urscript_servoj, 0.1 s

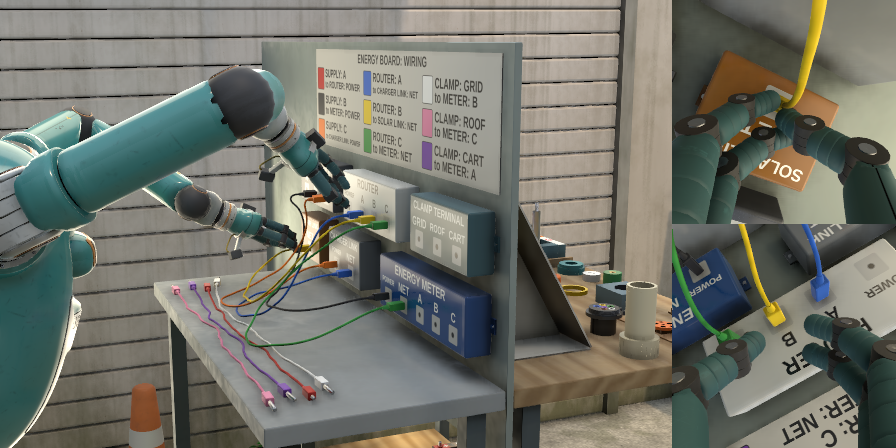R joints 132 52 -90 103 70 -64 20, 608 -1 242, 70 19 -68, 16 89 42, 27, tips 0 -22 146, 12 22 147, -12 21 146. L joints 98 91 -99 114 6 -38 39, 634 361 77, 90 -1 -44, -17 92 -36, 0, tips 0 3 142, 12 -11 148, -12 6 142. Torso joints 423. Base. Camera 27 -1535 510, 34 92 -19, 94 -35 -1
servoj([2.3098, 0.9039, -1.5638, 1.7928, 1.2165, -1.1119, 0.3419]) # right
rq_move(201) # right
set_thumb([0.000, -0.022, 0.146]) # right
set_index([0.012, 0.022, 0.147]) # right
set_middle([-0.012, 0.021, 0.146]) # right
servoj([1.7057, 1.5825, -1.7325, 1.9853, 0.1072, -0.6654, 0.6759]) # left
rq_move(255) # left
set_thumb([0.000, 0.003, 0.142]) # left
set_index([0.012, -0.011, 0.148]) # left
set_middle([-0.012, 0.006, 0.142]) # left
set_torso([0.423])
set_base([0.000, 0.000, 0.0000])

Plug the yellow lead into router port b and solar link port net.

servoj([2.3067, 0.8998, -1.5648, 1.7833, 1.2179, -1.1084, 0.3362]) # right
servoj([1.6960, 1.5646, -1.7273, 1.9480, 0.0931, -0.6544, 0.6840]) # left
set_thumb([0.000, -0.027, 0.121]) # left
set_index([0.012, 0.024, 0.128]) # left
set_middle([-0.012, 0.024, 0.129]) # left
